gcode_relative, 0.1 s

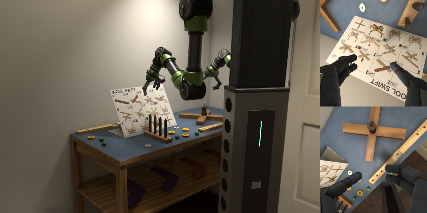R 548 -48 1046, 19 4 -98, -27 -96 -9, 46, tips 0 -32 129, 12 31 130, -12 31 130. L 467 356 1065, 54 1 -84, -53 78 -33, 74, tips 0 46 145, 12 -45 147, -12 -45 146. Base. Camera -1272 668 1351, 96 -20 -21, -21 -98 0

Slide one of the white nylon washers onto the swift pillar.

T1 G91 G1 X-0.6 Y1.0 Z0.4
T2 G91 G1 X-0.6 Y0.9 Z0.0 A0.0 B0.0 C0.0 S74.6
M100 (base) -8.4 16.8 1.9
